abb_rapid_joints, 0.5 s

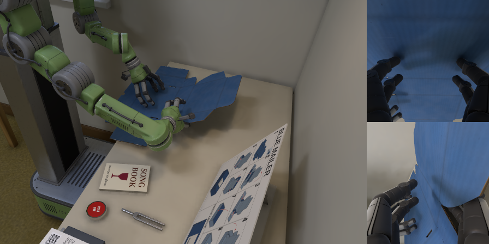R joints 7 2 46 29 106 -111 81, 527 -15 75, 3 95 -32, 51 -29 -81, 40, tips 19 -25 147, 18 30 149, -18 30 148, -18 -26 148. L joints -34 -40 25 116 7 -87 -31, 376 87 29, 55 -2 -83, 2 100 0, 97, tips 19 57 146, 18 -56 146, -18 -56 147, -18 56 147. Torso joints 686. Base. Camera 751 -863 802, -18 72 -67, 95 30 6
T_ROB_R: MoveAbsJ [7.0,1.5,46.5,29.3,106.2,-110.6,80.7], vmax, fine, tool0;
T_ROB_R: g_MoveTo 39.7;
T_ROB_R: Set_thumb [18.6,-25.2,147.4];
T_ROB_R: Set_index [18.4,30.4,148.5];
T_ROB_R: Set_middle [-18.4,30.3,148.3];
T_ROB_R: Set_ring [-18.4,-25.9,147.5];
T_ROB_L: MoveAbsJ [-34.0,-40.1,25.4,116.4,7.3,-87.0,-30.9], vmax, fine, tool0;
T_ROB_L: g_MoveTo 97.1;
T_ROB_L: Set_thumb [18.5,57.3,146.4];
T_ROB_L: Set_index [18.4,-55.8,146.3];
T_ROB_L: Set_middle [-18.4,-55.7,146.9];
T_ROB_L: Set_ring [-18.4,55.9,146.8];
Set_torso [686.0];
Set_base [0.0,0.0,0.0];

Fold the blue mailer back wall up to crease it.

T_ROB_R: MoveAbsJ [8.9,-17.5,54.0,49.0,113.3,-118.4,51.9], vmax, fine, tool0;
T_ROB_R: g_MoveTo 33.1;
T_ROB_R: Set_thumb [18.6,-23.5,147.0];
T_ROB_R: Set_index [18.4,25.1,147.1];
T_ROB_R: Set_middle [-18.4,24.2,147.1];
T_ROB_R: Set_ring [-18.4,-23.7,147.3];
T_ROB_L: MoveAbsJ [-37.5,-41.6,21.6,116.7,-2.2,-77.0,-28.1], vmax, fine, tool0;
T_ROB_L: g_MoveTo 94.7;
T_ROB_L: Set_thumb [18.1,54.2,147.0];
T_ROB_L: Set_index [18.4,-55.8,146.9];
T_ROB_L: Set_middle [-18.4,-55.8,146.9];
T_ROB_L: Set_ring [-18.4,55.8,146.9];
Set_torso [685.0];
Set_base [0.1,-0.1,0.0];
